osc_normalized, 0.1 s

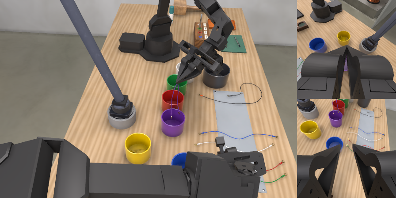R 297 -238 193, -11 71 -70, 94 31 16, 25. L 192 -7 218, -54 -57 -62, -74 67 2, 0. Camera 212 -594 706, -14 70 -70, 98 19 0

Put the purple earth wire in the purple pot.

[0.000, 0.000, 0.000, 0.000, 0.000, 0.000, 0.25, -0.002, 0.006, -0.033, 0.042, -0.035, 0.002, 1.00]
